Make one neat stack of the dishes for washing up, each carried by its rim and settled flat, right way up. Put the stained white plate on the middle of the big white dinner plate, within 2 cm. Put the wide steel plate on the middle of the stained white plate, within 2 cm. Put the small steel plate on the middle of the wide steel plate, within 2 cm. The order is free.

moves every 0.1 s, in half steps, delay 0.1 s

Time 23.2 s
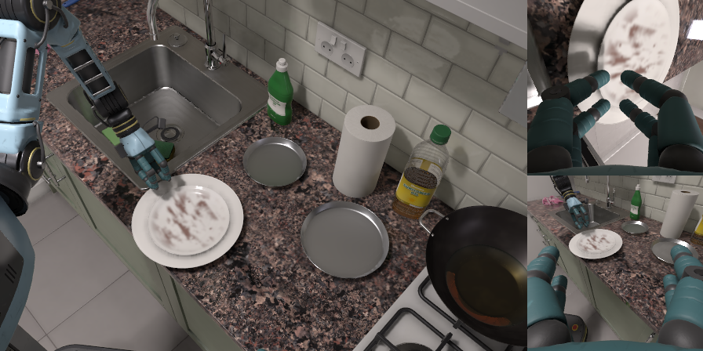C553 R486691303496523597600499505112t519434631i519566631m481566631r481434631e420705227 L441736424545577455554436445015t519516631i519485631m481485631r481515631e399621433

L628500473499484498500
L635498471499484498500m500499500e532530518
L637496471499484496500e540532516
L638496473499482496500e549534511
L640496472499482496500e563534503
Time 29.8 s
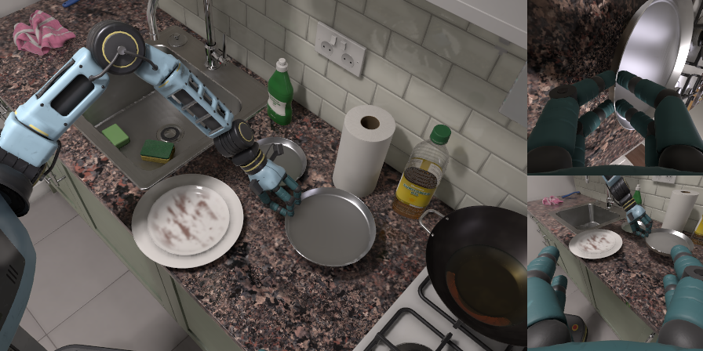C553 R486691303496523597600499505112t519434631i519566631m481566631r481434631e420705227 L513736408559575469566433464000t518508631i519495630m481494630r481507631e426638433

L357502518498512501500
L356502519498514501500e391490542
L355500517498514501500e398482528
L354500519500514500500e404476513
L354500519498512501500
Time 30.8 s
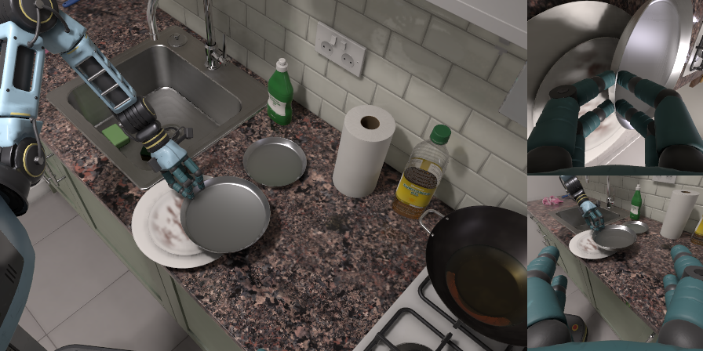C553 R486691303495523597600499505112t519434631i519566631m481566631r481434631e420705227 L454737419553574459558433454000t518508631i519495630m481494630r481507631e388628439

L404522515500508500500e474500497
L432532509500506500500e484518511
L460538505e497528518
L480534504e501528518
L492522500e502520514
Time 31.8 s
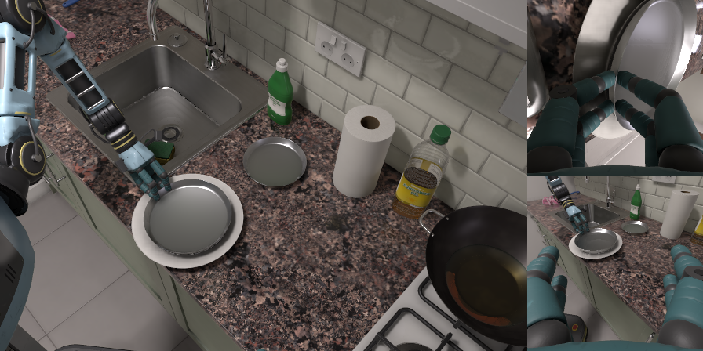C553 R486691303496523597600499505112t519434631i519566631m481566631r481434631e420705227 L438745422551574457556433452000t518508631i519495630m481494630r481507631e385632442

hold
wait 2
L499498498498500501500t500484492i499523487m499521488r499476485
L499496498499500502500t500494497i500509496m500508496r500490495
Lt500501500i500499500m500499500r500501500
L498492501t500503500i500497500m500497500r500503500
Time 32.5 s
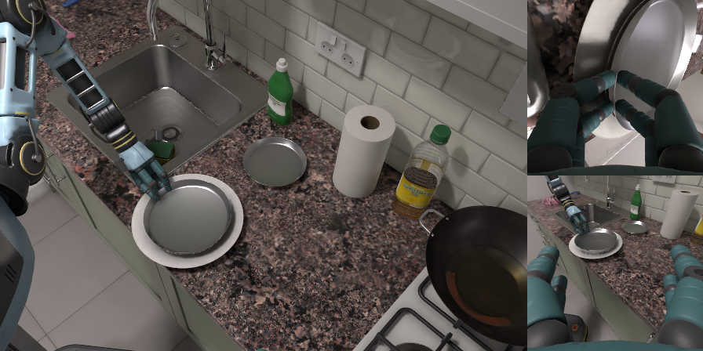C553 R486691303496523597600499505112t519434631i519566631m481566631r481434631e420705227 L438744422550574456557433452000t519509631i519494630m481493630r481508631e386631442

L491480505t500504500i500495500m500496500r500505500
L484464509t500505500i500493500m500494500r500506500
L482440511t500503500i500494500m500495500r500504500e490448459
L482424509
L487438506
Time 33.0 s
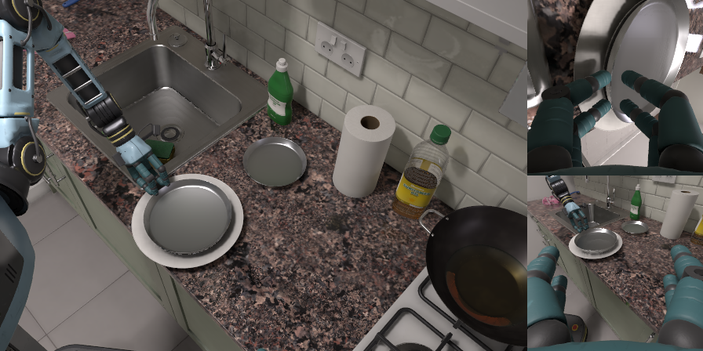C553 R486691303496523597600499505112t519434631i519566631m481566631r481434631e420705227 L436738424550575456557433452012t519515631i519487631m481486631r481514631e384623436

L492464500
hold
hold
hold
hold
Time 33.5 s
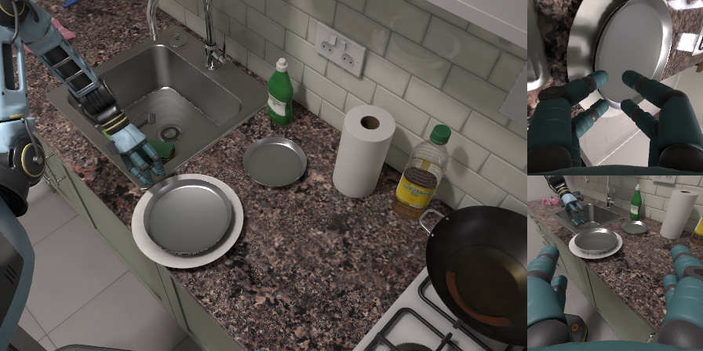C553 R486691303496523597600499505112t519434631i519566631m481566631r481434631e420705227 L435732424550575456557433452013t519515631i519485631m481485631r481514631e384620432

hold
L524500518500496500500t500504500i500496500m500496500r500504500
L553502539502492499500
L579504558502488501500
L590504568502486501500
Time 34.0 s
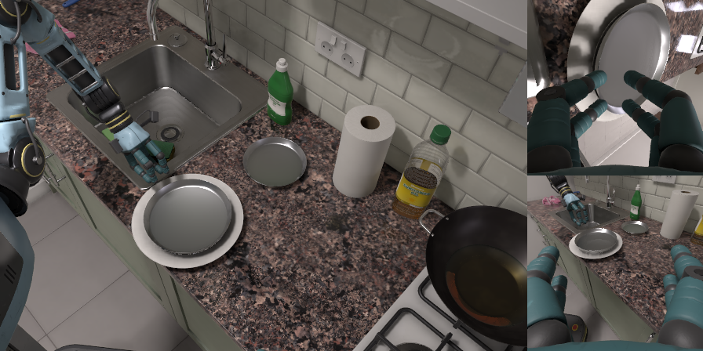C553 R486691303496523597600499505112t519434631i519566631m481566631r481434631e420705227 L440732428551575458558434453019t519518631i519482631m481482631r481517631e388621434

L595504570502486501500
L596504572502486499500
L598504572502484499500
L598506572502484499500e548542523
L598508574502484501500e559542518
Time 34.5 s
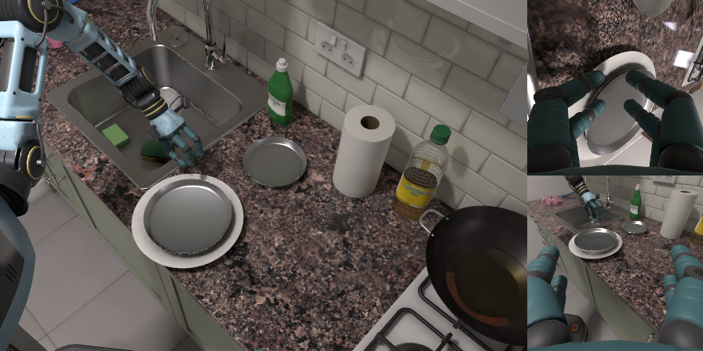C553 R486691303496523597600499505112t519434631i519566631m481566631r481434631e420705227 L461733443554576463563435458021t519518631i519481631m481481631r481518631e399628439

L598512572504484501500e567544514
L598516572504484501500
L593522569504484501500
L579530558502486499500e562560507
L559534545502488499500e554556505
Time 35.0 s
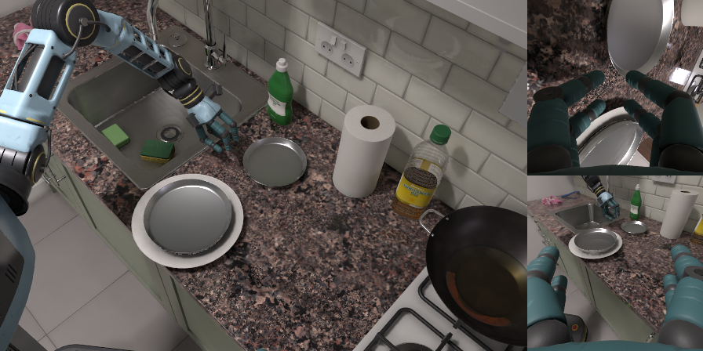C553 R486691303496523597600499505112t519434631i519566631m481566631r481434631e420705227 L482737458556577470569437464021t519518631i519481631m481481631r481518631e413639441

L535526527
hold
L503502503
hold
hold
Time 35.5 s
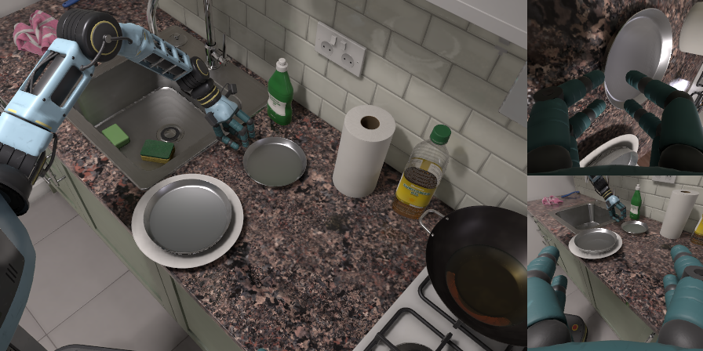C553 R486691303496523597600499505112t519434631i519566631m481566631r481434631e420705227 L488741462557577472570437467021t519518631i519481631m481481631r481518631e417644441

hold
hold
L508518493
L516536489502500499500
L519542486
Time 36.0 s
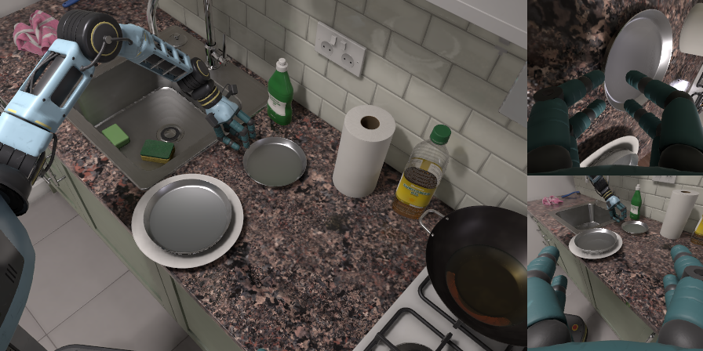C553 R486691303496523597600499505112t519434631i519566631m481566631r481434631e420705227 L490744462557578473570437466021t519518631i519481631m481481631r481518631e418646442

L516534489
L508518493
hold
hold
hold
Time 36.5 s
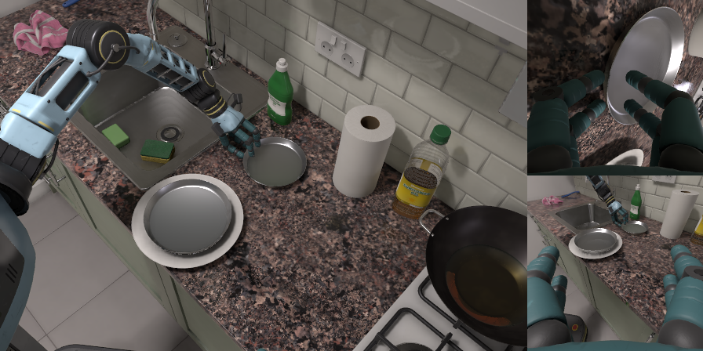C553 R486691303496523597600499505112t519434631i519566631m481566631r481434631e420705227 L492748461557578473570437466021t519518631i519481631m481481631r481518631e419650442

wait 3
L497502497t500496500i500504500m500504500r500495500
L497504497498500501500
L497506497t500495500i500504500m500504500r500495500
L497504497t500495500i500504500m500504500r500495500
L497502497t500496500i500504500m500504500r500495500
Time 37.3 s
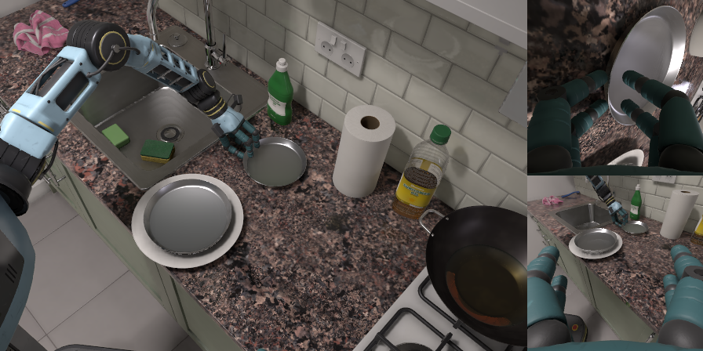C553 R486691303496523597600499505112t519434631i519566631m481566631r481434631e420705227 L492749460557578473570437467012t519514631i519485631m481485631r481513631e420651442

L498500499t500495500i500504500m500504500r500495500
L498500499t500495500i500504500m500504500r500495500
Lt500495500i500504500m500504500r500495500
Lt500496500i500504500m500504500r500496500
L497496497t500498499i500503499m500503499r500496498
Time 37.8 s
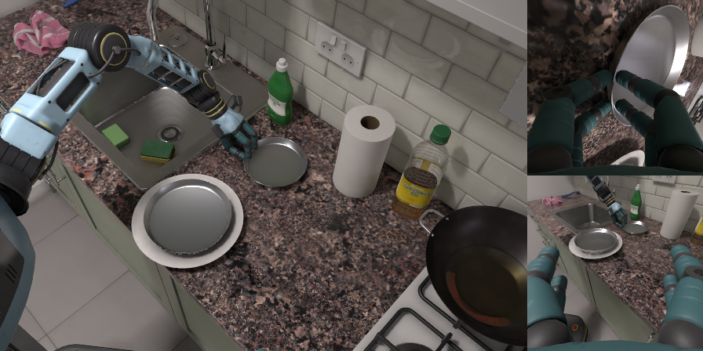C553 R486691303496523597600499505112t519434631i519566631m481566631r481434631e420705227 L492750460557578472570437467001t519507631i519490631m481490631r481507632e420651442

L497486497t500493496i500511495m500511495r500489494
L498472499t500488493i500518490m500518490r500482489
L498448499t500487493i500520489m500520489r500480489
L498432499t500488494i500519490m500519490
L498442499
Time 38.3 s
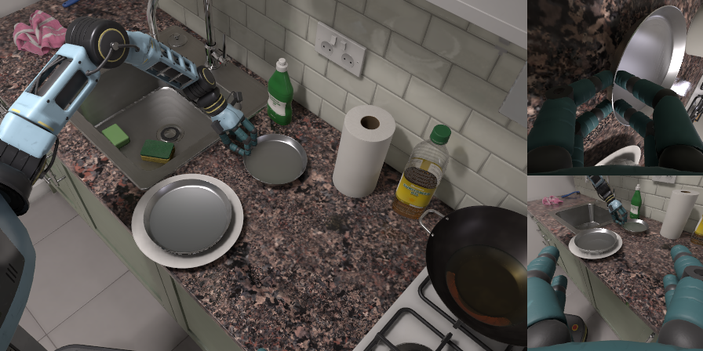C553 R486691304496523597600499505112t519434631i519566631m481566631r481434631e420705227 L492744461557578473570437467000t519506630i519492630m481491630r481506631e419646441

L497464497
hold
L498496499
hold
hold
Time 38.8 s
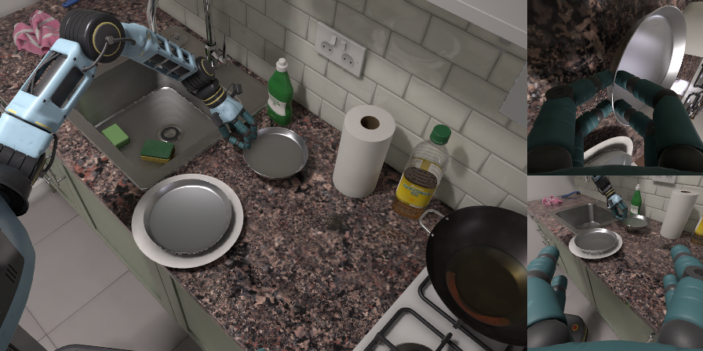C553 R486691304496523597600499505112t519434631i519566631m481566631r481434631e420705227 L492740461557578473570437467000t519506630i519492630m481491630r481506631e419643440

L486474487500510500500
L474454474500520500500
L451452452500530500500
L431464433500536500500
L414480419500540500500e460456491
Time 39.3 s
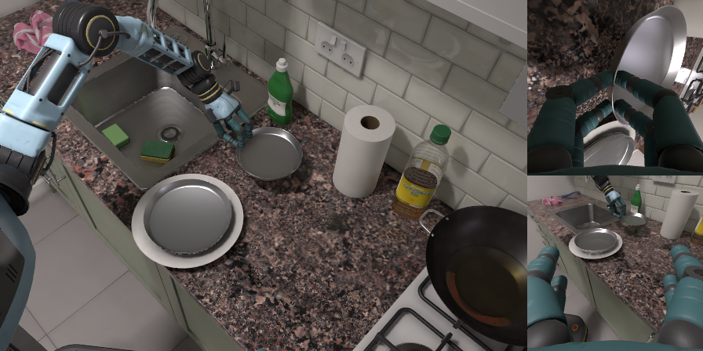C553 R486691303496523597600499505112t519434631i519566631m481566631r481434631e420705227 L486733454552578465565437457000t519506630i519492630m481491630r481506631e416636438

L406490413500542500500
L405496411501542502500
L405498409501544504500
L407498408504544505500
L407498408506544505500
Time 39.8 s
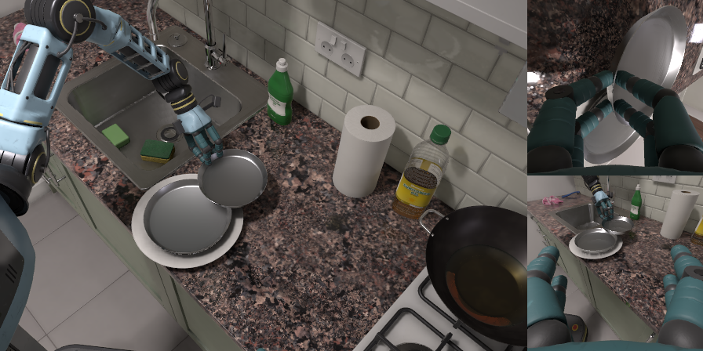C553 R486691303496523597600499505112t519434631i519566631m481566631r481434631e420705227 L466733437539580453550439439000t519506630i519492630m481491630r481506631e409627434

L412502413506540505500
L419508421506538505500
L439522441506530505500
L459536460508522506500
L480538481518512511500
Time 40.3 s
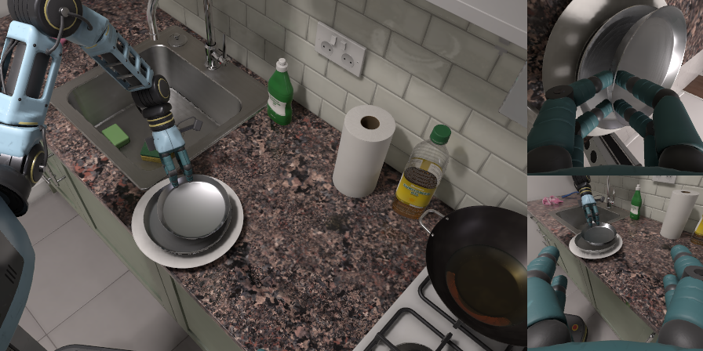C553 R486691303496523597600499505112t519434631i519566631m481566631r481434631e420705227 L451736422525583450536444425000t519506630i519492630m481491630r481506631e408622431

L489534491527506515500
L495526497529502514500
L495520497526502511500
L497512497
L498506499
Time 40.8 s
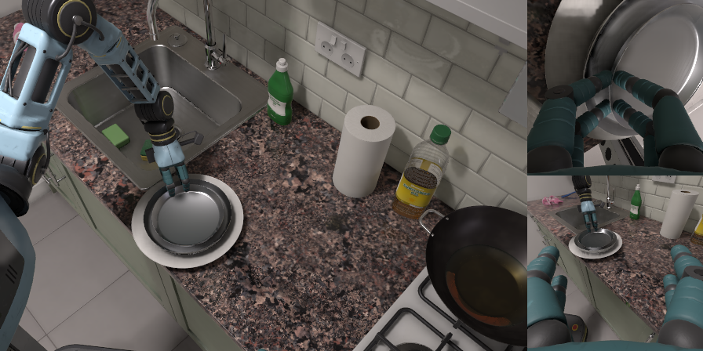C553 R486691303496523597600499505112t519434631i519566631m481566631r481434631e420705227 L450742422516592465537461416000t519505630i519491630m481491630r481505630e415621426

L498502501502500501500
hold
hold
hold
Lt500495498i500510496m500510496r500491496
L498498499t500499500i500501500m500501500r500501500
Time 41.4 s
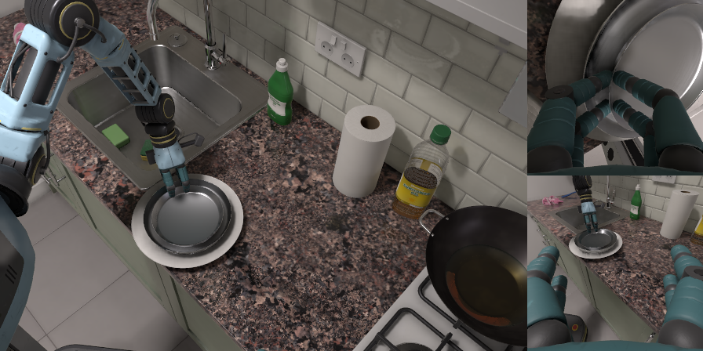C553 R486691303496523597600499505112t519434631i519566631m481566631r481434631e420705227 L450742422515593466538463415000t519506630i519491631m481490631r481506630e416621425

Lt500502500i500498500m500498500r500502500
Lt500504500i500496500m500496500r500504500
Lm500497499
hold
Li500498500m500498500
Li500498500m500498500
L498498501i500498500
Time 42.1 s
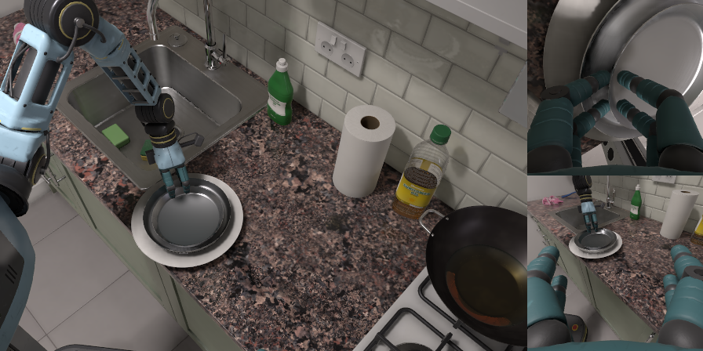C553 R486691303496523597600499505112t519434631i519566631m481566631r481434631e420705227 L450742422515593466538463415006t519510630i519487630m481487630r481510630e416621425

L498494501i500498500
L497490503i500498500m500498501
L495484504t500501500i500499500m500500501r500501500
L493468506t500502500i500501500m500501500r500503500e479480492
L493444510498498499500t500503500m500501500e451472496
L493442510t500502501i500501501e442474500
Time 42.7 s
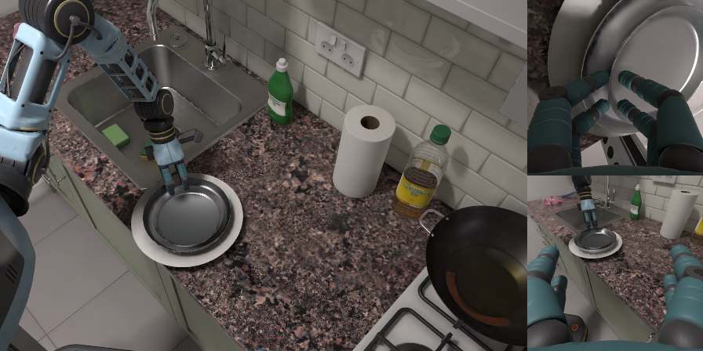C553 R486691303496523597600499505112t519434631i519566631m481566631r481434631e420705227 L449737423516593466538462415009t519511630i519487630m481486631r481512630e412617424

L494460508498500499500t500502501r500502501
hold
L498494501
L499498498
hold
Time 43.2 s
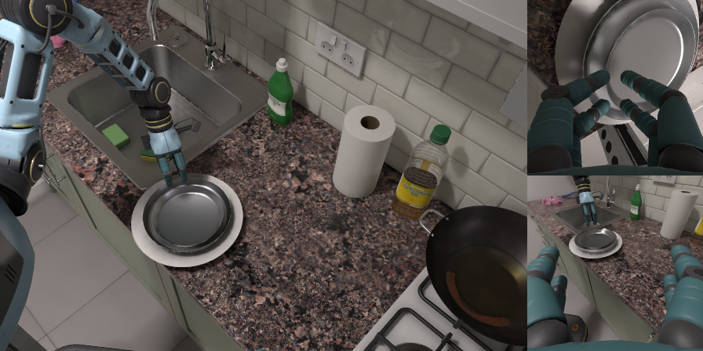C553 R486691303496523597600499505112t519434631i519566631m481566631r481434631e420705227 L449732424516592465538461416010t519513631i519487631m481487631r481514631e407615424

hold
hold
Lt500512500i500488500m500488501r500512500
Lt500517500i500483500m500483501r500517500
Lm500485500
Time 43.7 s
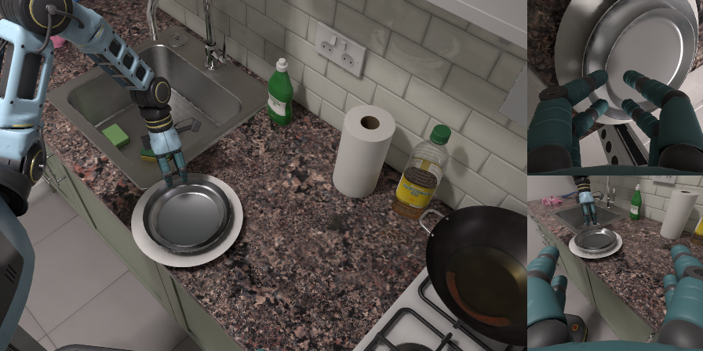C553 R486691303496523597600499505112t519434631i519566631m481566631r481434631e420705227 L449732424516592465538461416028t519523631i519479632m481478632r481522632e407615424

hold
Lt500503500
hold
Li500499500
hold
hold
hold
L498500501
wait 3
L503476510490494495500
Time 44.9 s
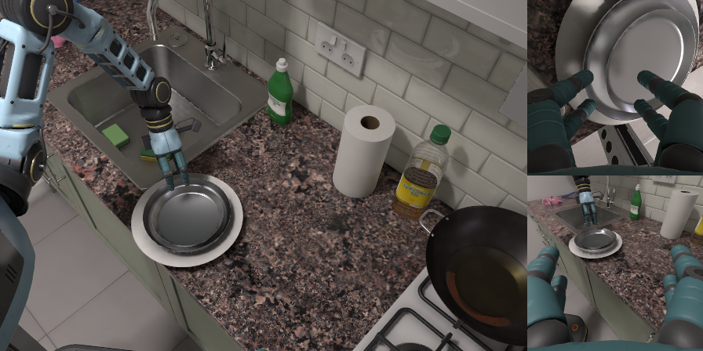C553 R486691303496523597600499505112t519434631i519566631m481566631r481434631e420705227 L449733424516592465538461416044t519531631i519470631m481470631r481530631e407616424

L508452521483486490500
L512432528477482486500
L513426532475480484500
L515426531475480484500
L515430529475482484500
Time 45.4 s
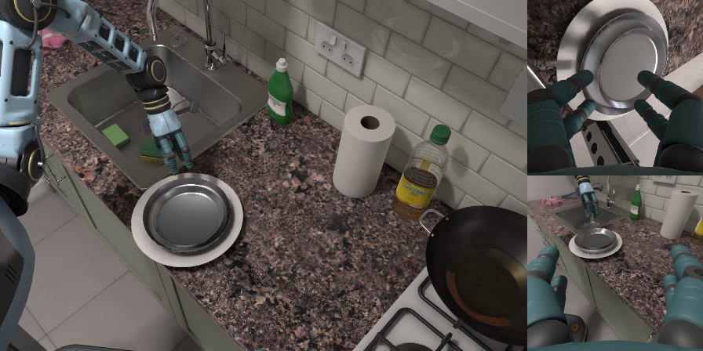C553 R486691303496523597600499505112t519434631i519566631m481566631r481434631e420705227 L452720429528584454543446428045t519531631i519470631m481470631r481531631e398614425

L510450520482486489500
L505472511
hold
hold
hold
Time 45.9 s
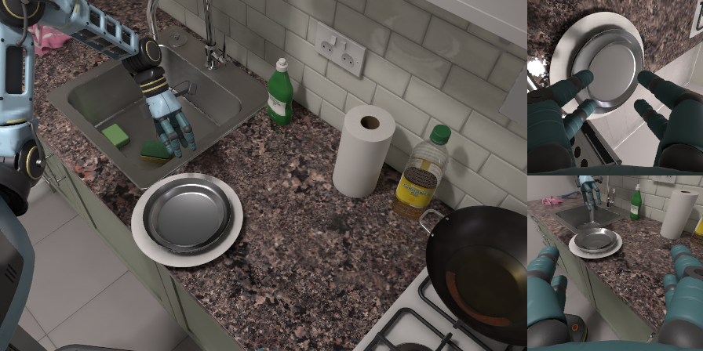C553 R486691303496523597600499505112t519434631i519566631m481566631r481434631e420705227 L454714432535579449544438435045t519531631i519470631m481470631r481531631e395614426

hold
hold
hold
hold
hold
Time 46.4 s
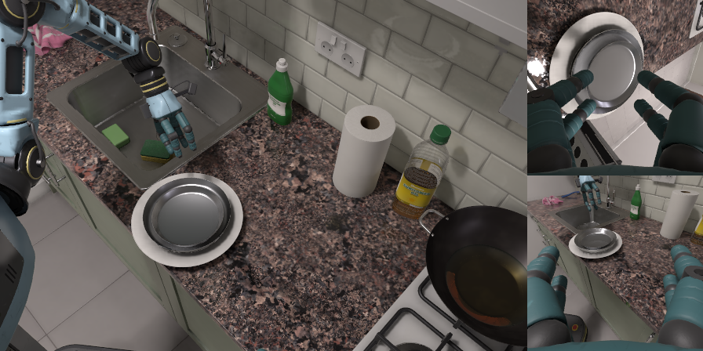C553 R486691303496523597600499505112t519434631i519566631m481566631r481434631e420705227 L454714432535579449544438435045t519531631i519470631m481470631r481531631e395614426

hold
hold
hold
hold
hold
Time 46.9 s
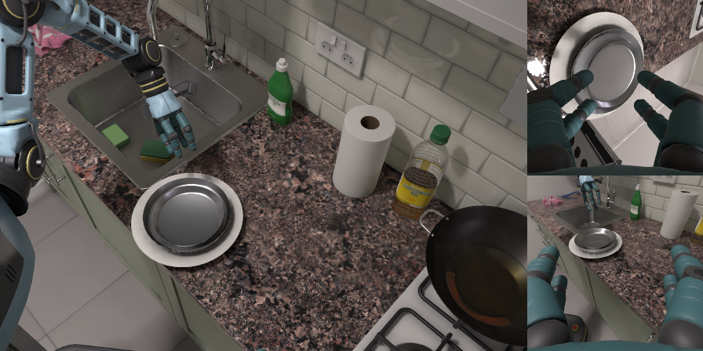C553 R486691303496523597600499505112t519434631i519566631m481566631r481434631e420705227 L454714432535579449544438435045t519531631i519470631m481470631r481531631e395614426

done
